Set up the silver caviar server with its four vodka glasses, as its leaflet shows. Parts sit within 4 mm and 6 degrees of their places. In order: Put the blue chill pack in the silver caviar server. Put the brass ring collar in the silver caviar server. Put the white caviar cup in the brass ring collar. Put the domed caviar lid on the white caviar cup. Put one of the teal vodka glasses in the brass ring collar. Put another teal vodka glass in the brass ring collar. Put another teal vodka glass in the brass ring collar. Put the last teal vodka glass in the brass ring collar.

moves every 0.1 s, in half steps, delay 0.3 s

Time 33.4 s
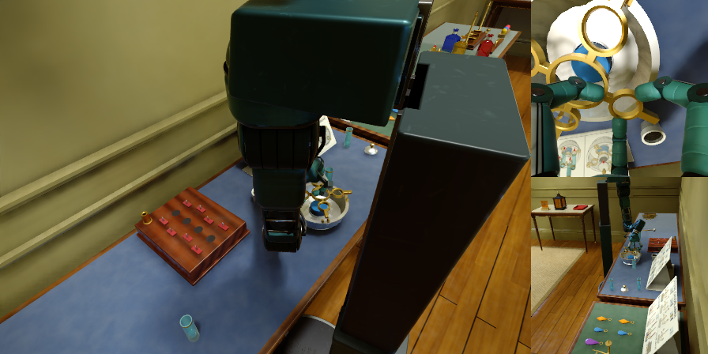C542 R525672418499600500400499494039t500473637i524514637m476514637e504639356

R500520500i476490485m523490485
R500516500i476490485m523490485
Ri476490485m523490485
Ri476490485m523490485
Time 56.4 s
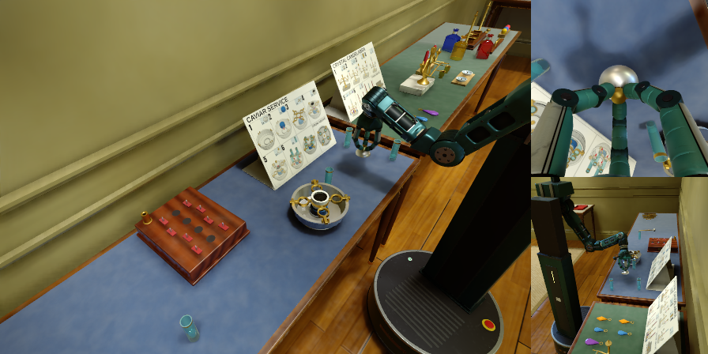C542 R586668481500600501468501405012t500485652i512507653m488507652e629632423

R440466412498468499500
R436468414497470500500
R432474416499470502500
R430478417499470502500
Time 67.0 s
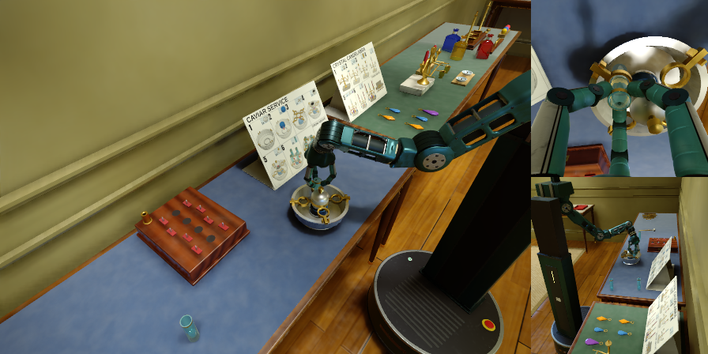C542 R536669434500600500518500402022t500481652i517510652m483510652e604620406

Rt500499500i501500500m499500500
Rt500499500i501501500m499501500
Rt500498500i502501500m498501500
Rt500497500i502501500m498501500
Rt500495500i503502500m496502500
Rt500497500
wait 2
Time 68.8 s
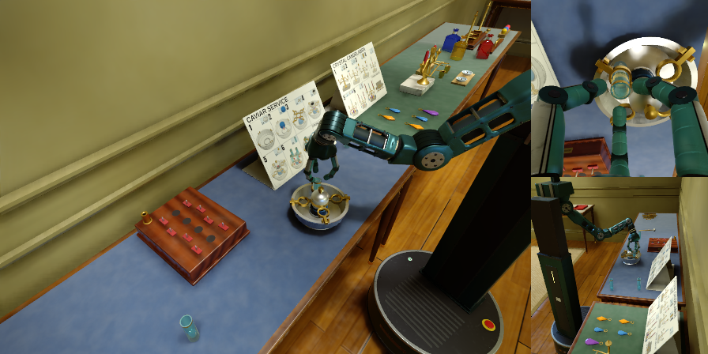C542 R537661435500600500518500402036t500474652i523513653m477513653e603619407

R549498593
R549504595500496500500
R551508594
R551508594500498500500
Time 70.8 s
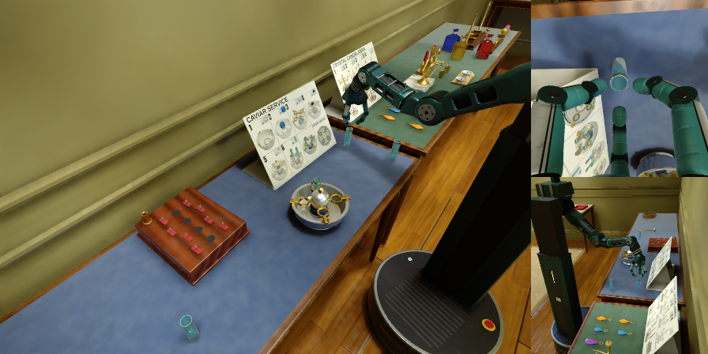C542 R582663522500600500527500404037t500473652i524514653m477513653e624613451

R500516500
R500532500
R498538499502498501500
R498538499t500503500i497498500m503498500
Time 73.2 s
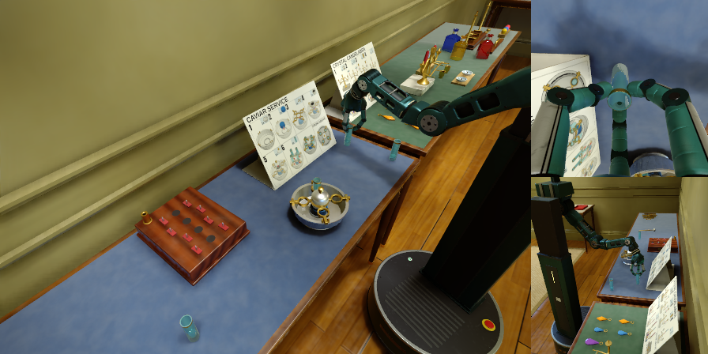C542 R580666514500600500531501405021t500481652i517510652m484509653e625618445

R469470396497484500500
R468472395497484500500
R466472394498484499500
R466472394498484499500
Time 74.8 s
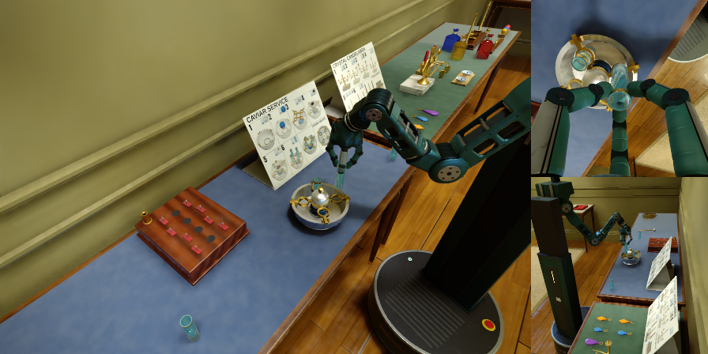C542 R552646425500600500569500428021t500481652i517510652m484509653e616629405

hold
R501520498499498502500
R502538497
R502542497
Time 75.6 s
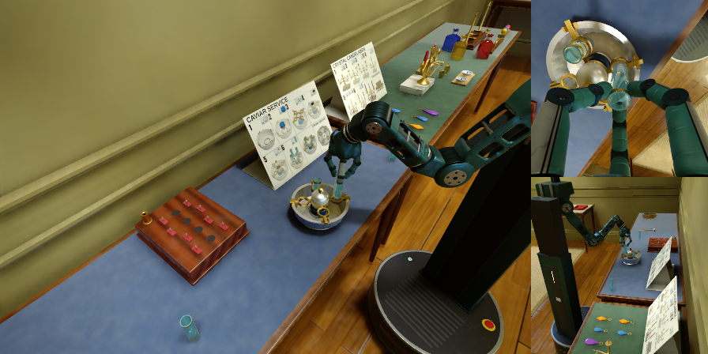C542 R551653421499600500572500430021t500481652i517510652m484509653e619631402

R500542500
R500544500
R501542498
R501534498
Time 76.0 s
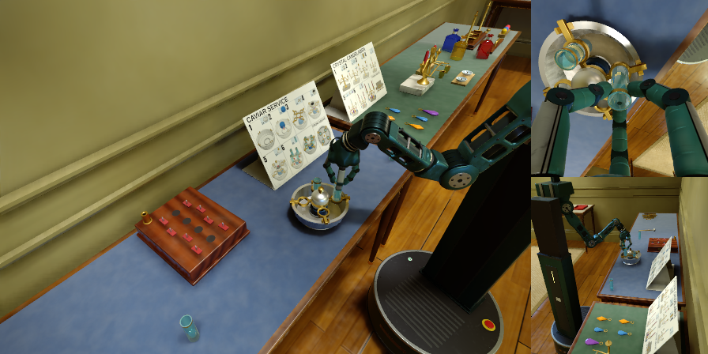C542 R551660421498600500572501430021t500481652i517510652m484509653e622633402

R500522500
R500510500
hold
hold
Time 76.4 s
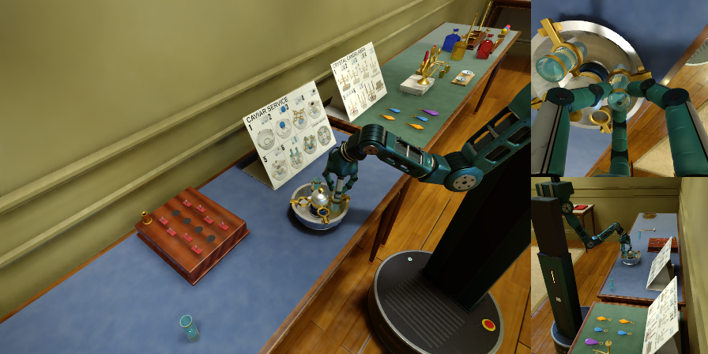C542 R551668421498600500572501430021t500481652i517510652m484509653e626634401

Rt500506498i492495497m509495496
Rt500501500i499500500m501500500
Rt500499500i501500500m499500500
Rt500498500i501501500m499501500
Rt500498499i502501499m499501499
Rt500497500i502501500m498501500
Rt500496500i503502500m496502500
Rt500498500
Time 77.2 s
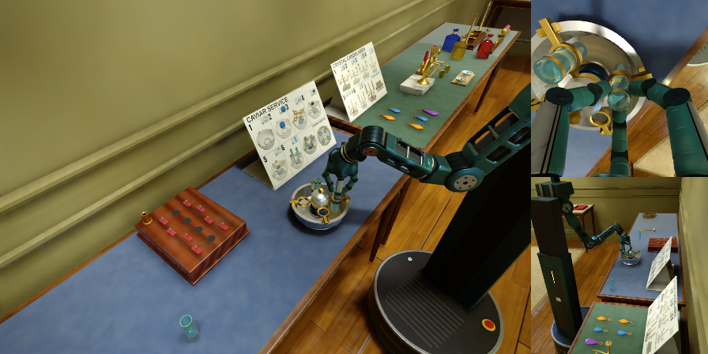C542 R551669421498600500572501430025t500479652i518511653m482510653e626635401

Rt500499500m497502500
Rt500499500
hold
hold
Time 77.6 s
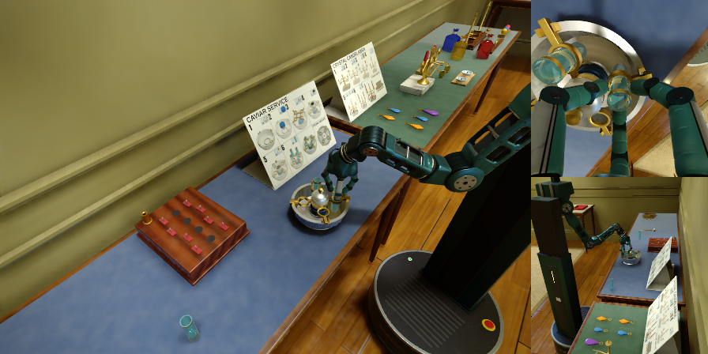C542 R551669421498600500572501430032t500475652i521512652m479512653e626635401

R500486500
R500464500
R505452506500502500500t500499500i501501500m499500500
R515456516500506497500
R534466535500512497500
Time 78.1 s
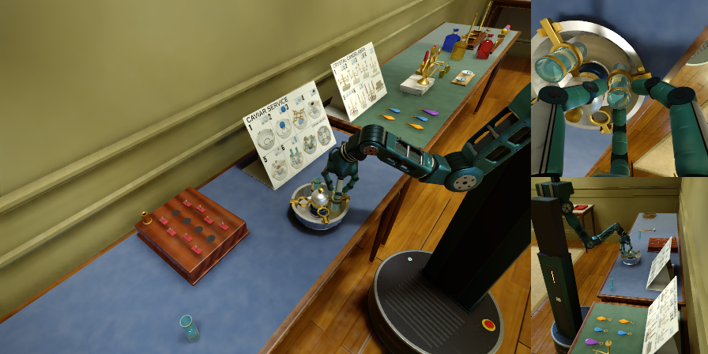C542 R551667421498600500572501430034t500474652i522513653m478513653e626635401

R556478553500520497500
R571488569500526497500
R578494577501530498500
R580502580501530498500
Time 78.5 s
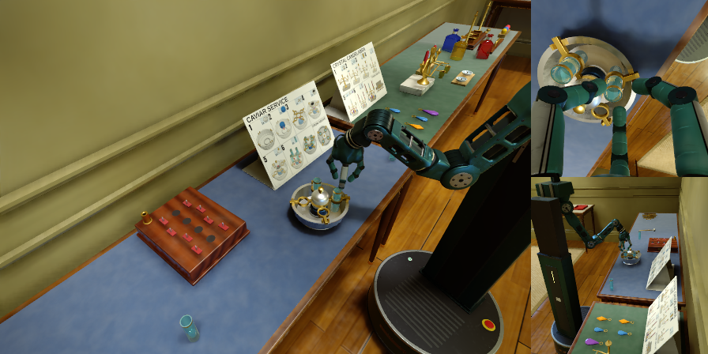C542 R556659426499600500567501426036t500473652i523513653m477513653e624634403

R580506580501530498500
R578508579501528498500
R577508578501528498500
R578506579501530498500
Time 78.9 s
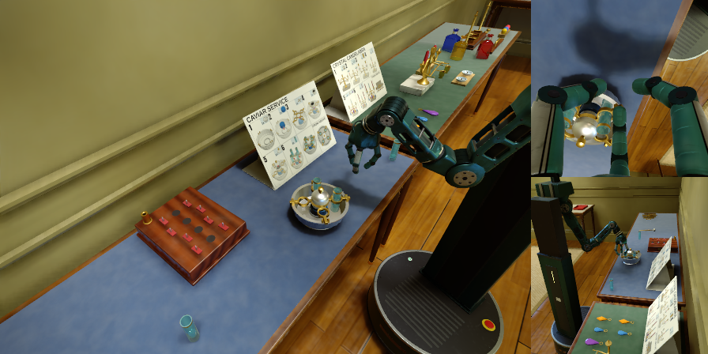C542 R573658443500600500549500413036t500473652i523513653m477513653e632637407

R578506579501530498500
R578506579501528498500
R580506580501528498500
R578508579501530498500
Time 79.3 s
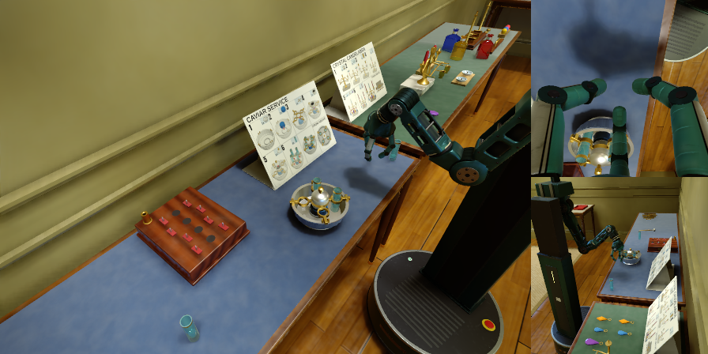C542 R590659460500600500529500404036t500473652i523513653m477513653e639638411

R578508579501530498500
R577506578503530500500
R577506578502528501500
R567508571500524500500
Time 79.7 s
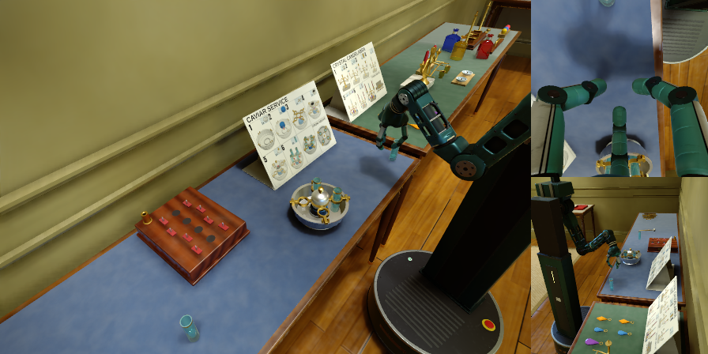C542 R607661477500600499508499400036t500473652i523513653m477513653e644638416

R554508554501520498500
R534506535501514498500
R515504513
hold
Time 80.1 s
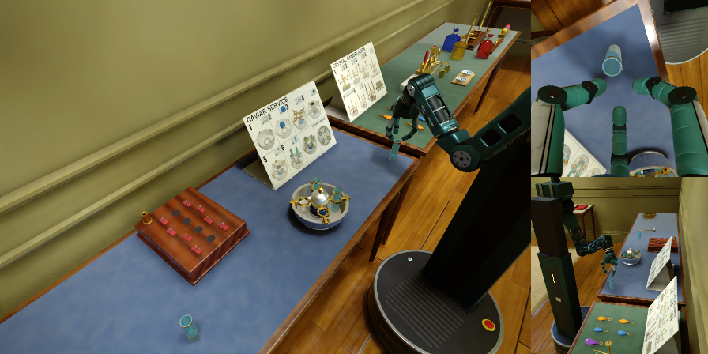C542 R622663493499600499488499401036t500473652i523513653m477513653e646637423

hold
R500498500
R500502500
R499514502503500500500
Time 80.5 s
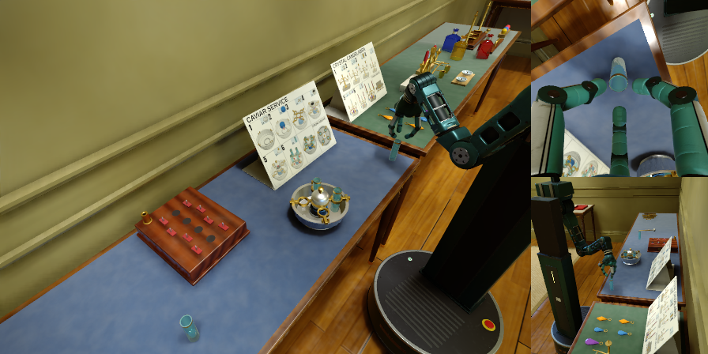C542 R625663496500600499484499401036t500473652i523513653m477513653e647636426

R499530502
R499538502
R500538500t500502500i497498500m503498500
R500532500t500504500i495497500m505497500
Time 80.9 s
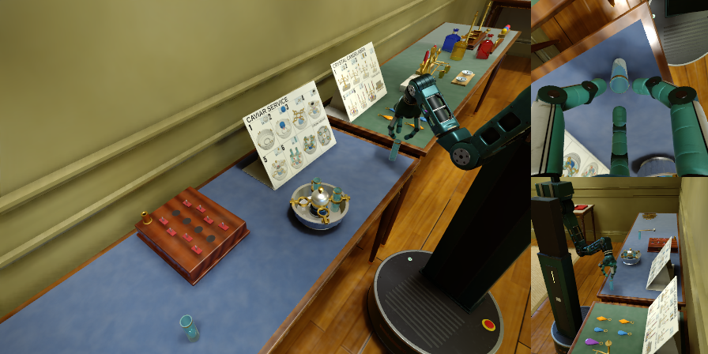C542 R625664496500600500484500401036t500473652i523513653m477513653e647636425

R500524500
R500514500t500504501i495497500m505497500
Rt500504501i495497500m505497500
Rt500505500i495497500m506497500
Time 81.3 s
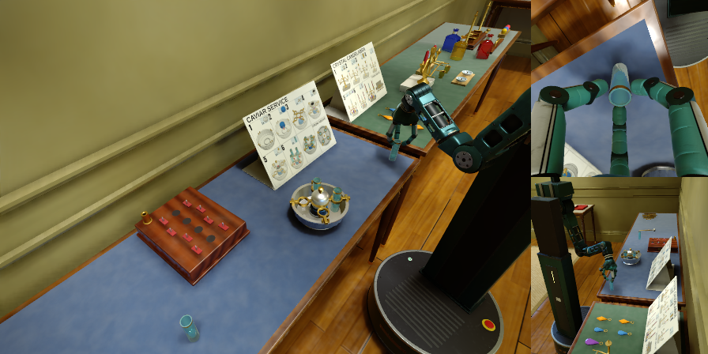C542 R625672496500600500484500401032t500475652i521512653m479512653e648637422

Rt500503499i496498498m504498498
Rt500507496i490494494m510494494
Rt500512494i484491491m516491490
Rt500514493i483490490m518490489
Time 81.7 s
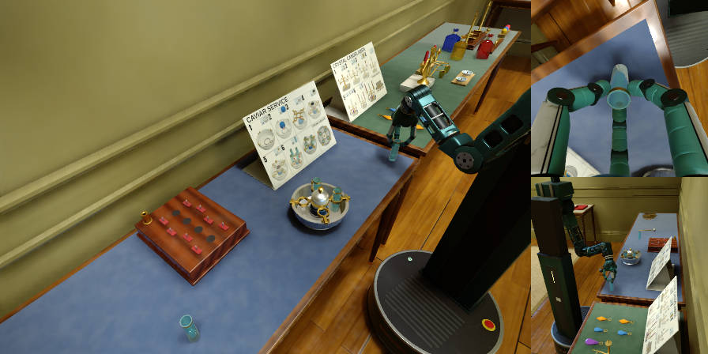C542 R625674496500600501484501401024t500479653i517510654m483510654e649638422

Rt500513494m517490490
R500498500
R500486500
R498472499
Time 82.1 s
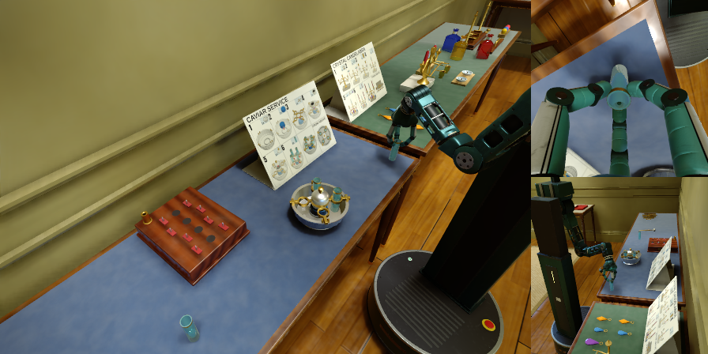C542 R625674496500600501484501401022t500480652i516509652m484509652e649638422

R488466486500496500500
R474464471500492500500
R455466450500484500500
R439468431500478500500
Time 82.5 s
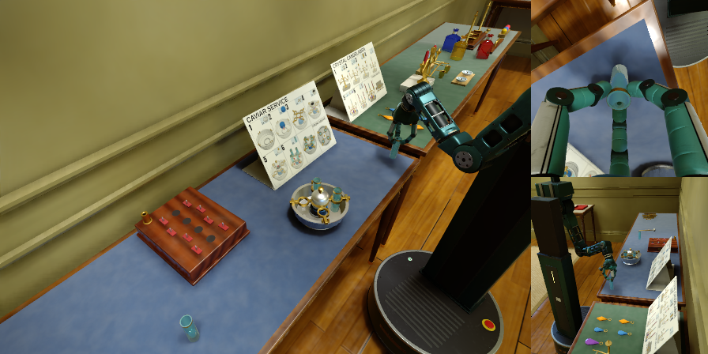C542 R625671496500600501484501401021t500480652i516509652m484509652e648637422

R429468421499476502500
R427466420499474502500
R427466420497474500500
R427466420498474499500
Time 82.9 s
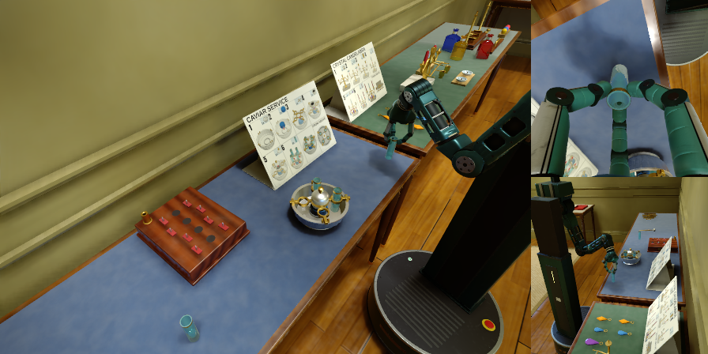C542 R614663484500600501497501400021t500480652i516509652m484509652e646638419

R427466420498474499500
R426466419499474502500
R426466419499474502500
R427466420497476500500
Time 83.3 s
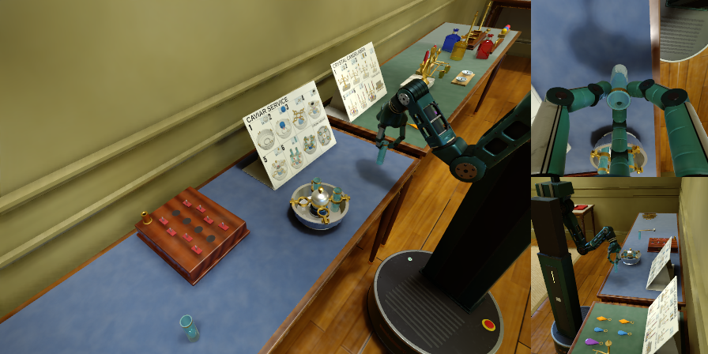C542 R599656467500600501516501401021t500480652i516509652m484509652e642638414

R427468420497474500500
R426468421500474500500
R424466420500474500500
R426466421497476500500
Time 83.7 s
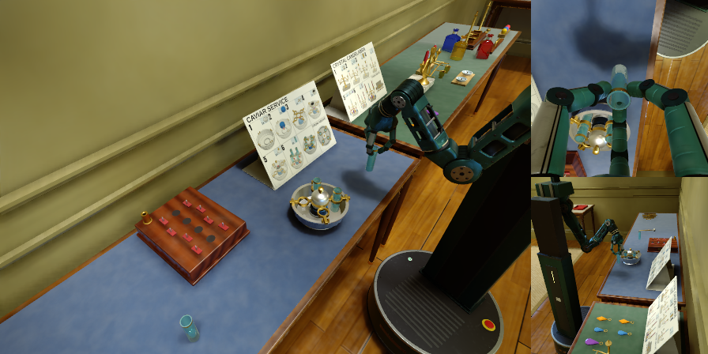C542 R583649449500600501534501406021t500480652i516509652m484509652e634637411

R427468420497474500500
R426470419499474502500
R424478420499474502500
R423490422499474502500
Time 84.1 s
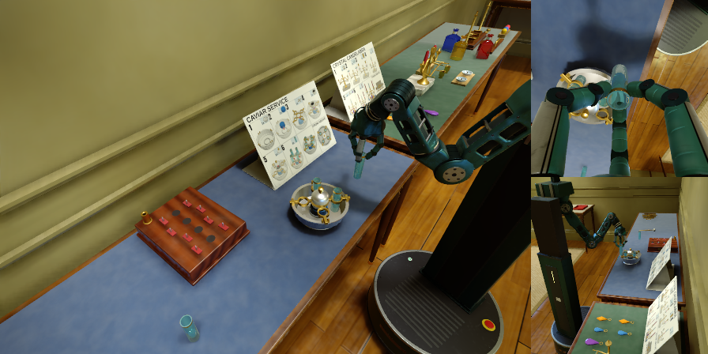C542 R567642432500600501552501414021t500480652i516509652m484509652e622632407

R422514431500474500500
R425534440500476500500
R436540456499480502500
R453536473498484503500
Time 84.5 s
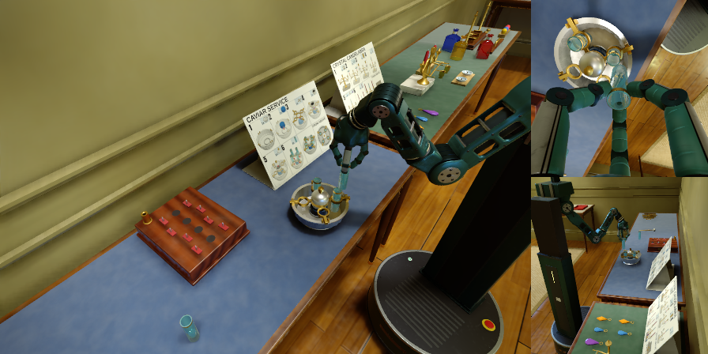C542 R553638417500600501566501425021t500480652i516509652m484509652e612627400

R474522488
hold
hold
hold
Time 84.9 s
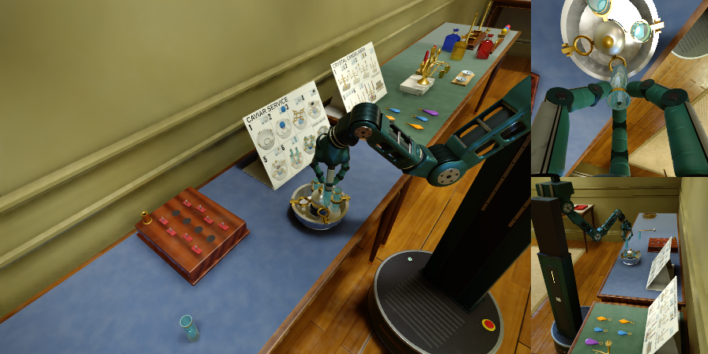C542 R538646406500600500577500436021t500480652i516509652m484509652e608624396

hold
hold
R501520498503500500500m517491491
R500536497504498501500
R500538497504498501500
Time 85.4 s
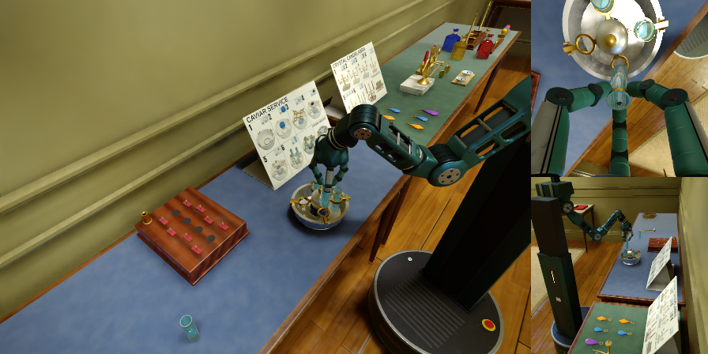C542 R538647406499600500577501436021t500480652i516509652m484509652e608624396

R501530498
R501528498
R500528500
R500534500
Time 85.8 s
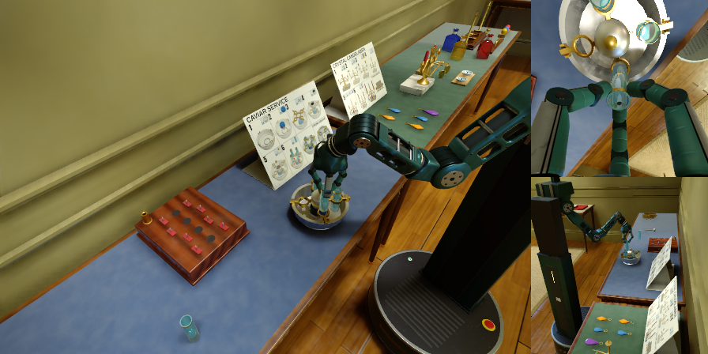C542 R538652406499600502578502437021t500480652i516509652m484509652e610626395

R502540501
R500544500
R500542500
R500532500
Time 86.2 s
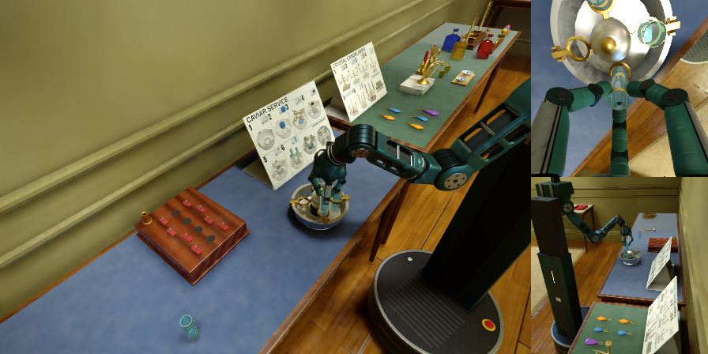C542 R538659406499600503578502437021t500480652i516509652m484509652e613628395

R500522500
R500510500
hold
hold
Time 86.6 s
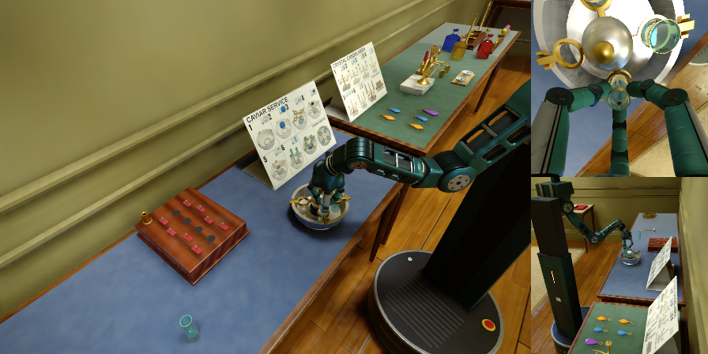C542 R538668406499600503578502437021t500480652i516509652m484509652e615629396

Rt500506497i491495496m509496496
Rt500500501i499500500m501500500
Rt500499500i501500500m499500500
Rt500499500i501501500m499501500
Rt500498499i502501499m498501499
Rt500497500i502501500m498501500
Rt500496500i504502500m496502500
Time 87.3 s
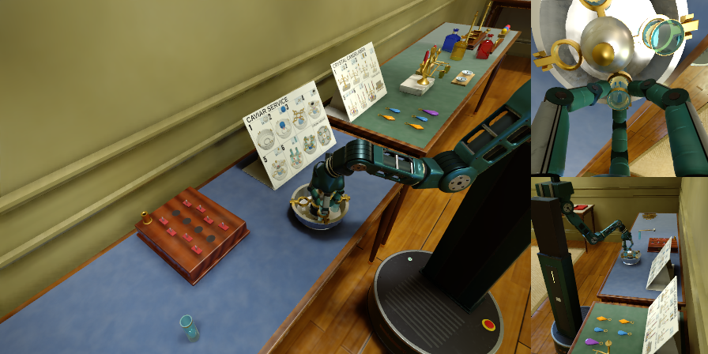C542 R538669406499600503577503437025t500478653i518510653m482510653e616629396

Rt500498500i503501500m497502500
Ri503502500
hold
hold
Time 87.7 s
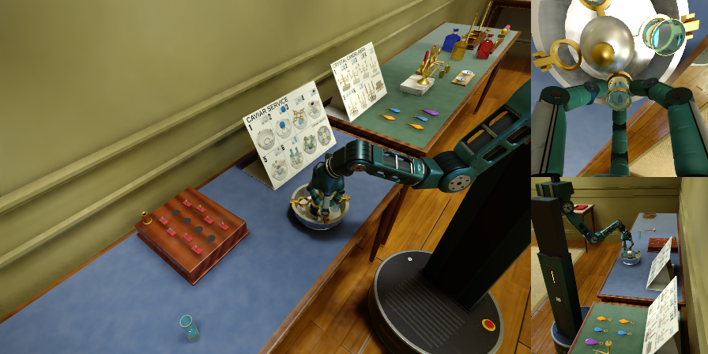C542 R538669406499600503578502437031t500475652i520512652m480512652e616629396

hold
R500490500
R500470500
R497458500t500498500i501500500m499501500
R494456501
R482464501t500499500
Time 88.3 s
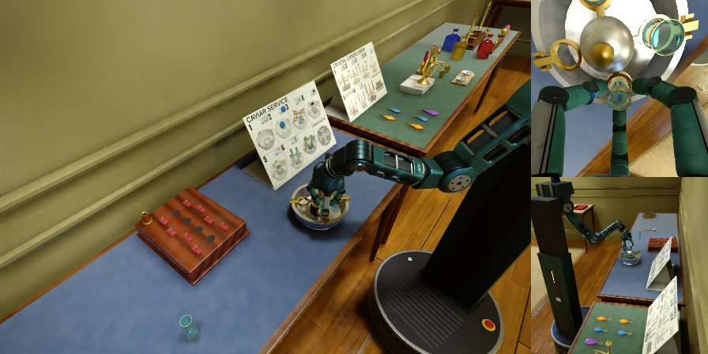C542 R538668406499600503577502437034t500475652i522513652m478513652e616629396

R465478504498500499500
R444486506
R429490505496500499500
R429492505
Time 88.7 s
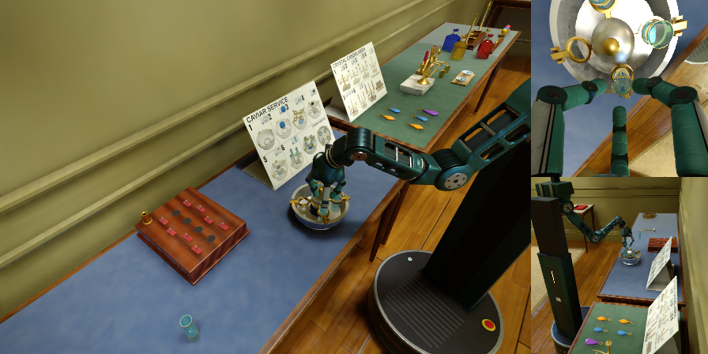C542 R537660406499600503577503437036t500473652i523513652m477513652e612627396

R442494505
R463496503499502502500
R484498501
hold
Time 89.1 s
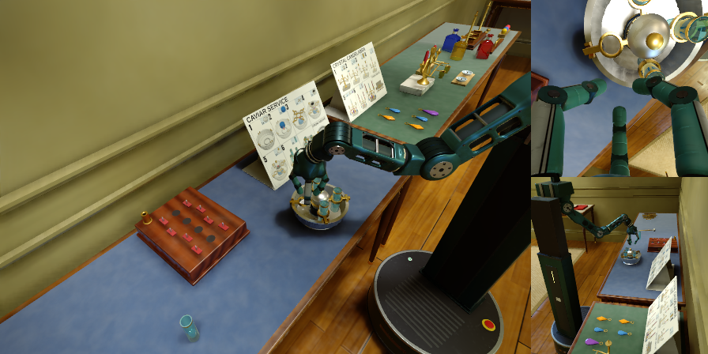C542 R523657407500600500578500437036t500473652i523513652m477513652e600617397

hold
hold
B505500501
B514500504
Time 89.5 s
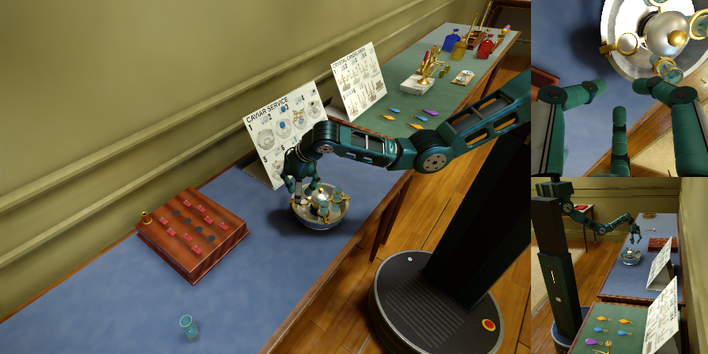C542 R518657407500600500577500436036t500473652i523513652m477513652e596613397

B525500506
B534500509
B543500511
B551501513
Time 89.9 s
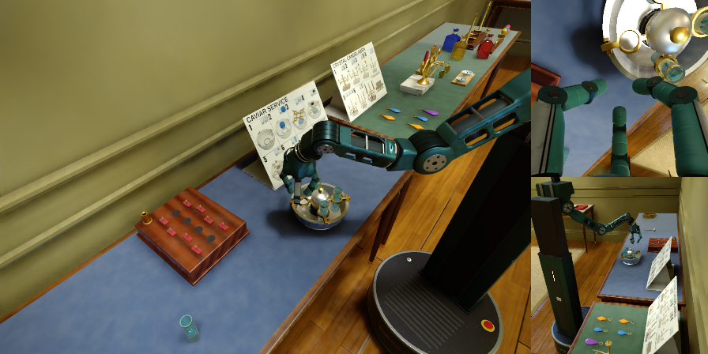C542 R516656406499600499577500436036t500473652i523513652m477513652e594613395

B558501515
B562501515
B566501515
B569501516
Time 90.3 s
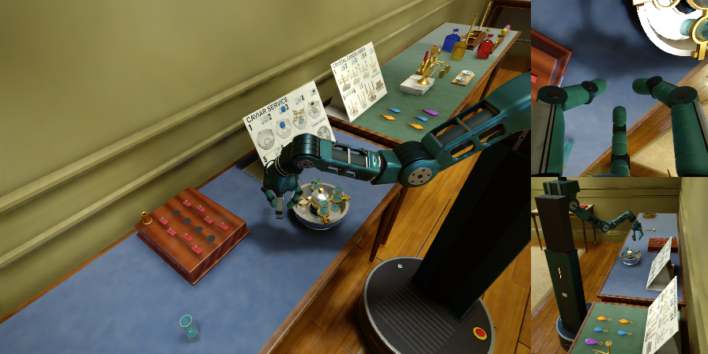C542 R501657391499600500579500439036t500473652i523513652m477513652e580613383

B570501517
B568501517
B565501517
B561501515
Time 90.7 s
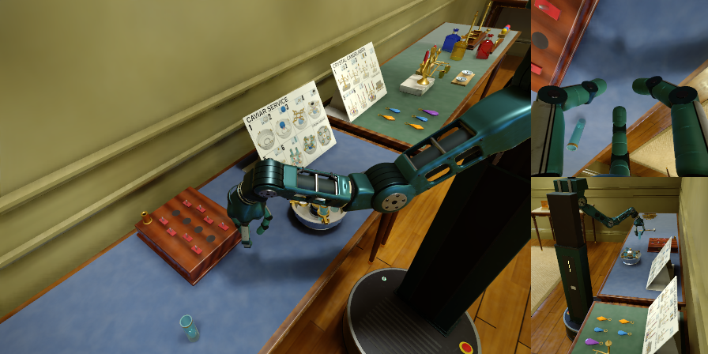C542 R482657370499600500582500442036t500473652i523513652m477513652e558613362

B556501514
B550501512
B542501510
B533500507
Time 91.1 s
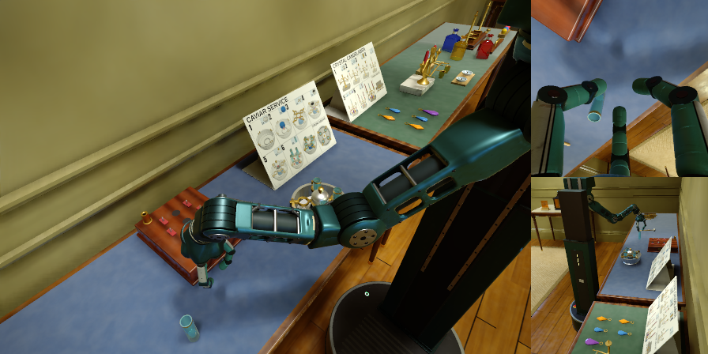C542 R458657340500600500585500447036t500473652i523513652m477513652e537613340

B523500504
B512500503
hold
hold
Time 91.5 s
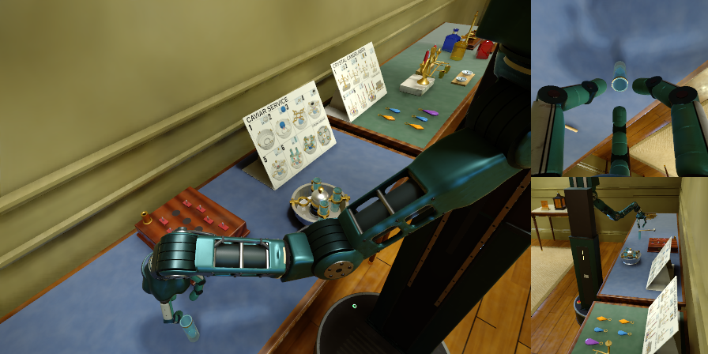C542 R444657323500600500586500450036t500473652i523513652m477513652e524613326

hold
hold
hold
hold
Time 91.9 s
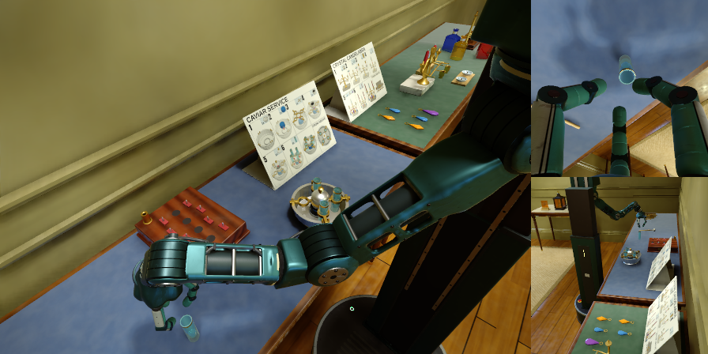C542 R443657320500600500587500450036t500473652i523513652m477513652e522613323

hold
hold
R510522500
R518544499500498500500
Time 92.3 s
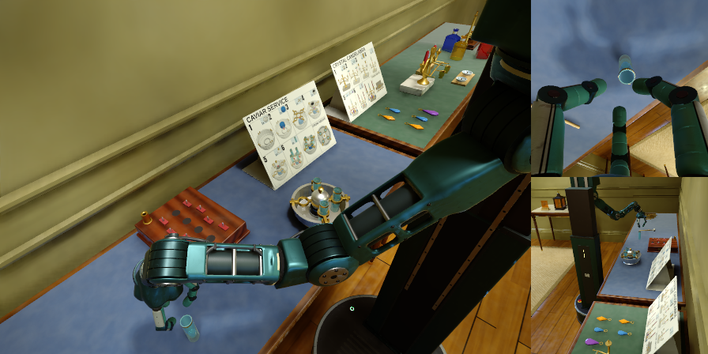C542 R443657320500600500587500450036t500473652i523513652m477513652e522613323

R517560497
R508560499t500502500i498499500m502499500
R504554501t500505500i496498500m504498500
R502540501
